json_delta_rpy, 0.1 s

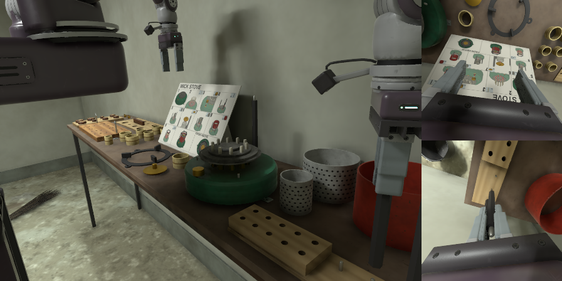R 341 -502 186, 0 0 -100, 87 49 0, 15. L 478 294 338, 0 0 -100, 0 100 0, 94. Base. Camera -36 -625 352, 57 77 -28, 80 -60 -6

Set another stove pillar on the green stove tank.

{"right": {"position": {"x": 1.2, "y": 12.4, "z": 15.5}, "rotation": {"roll": -0.2, "pitch": -0.1, "yaw": 4.8}, "grip": 0.00}, "left": {"position": {"x": -0.4, "y": 0.2, "z": 0.1}}}
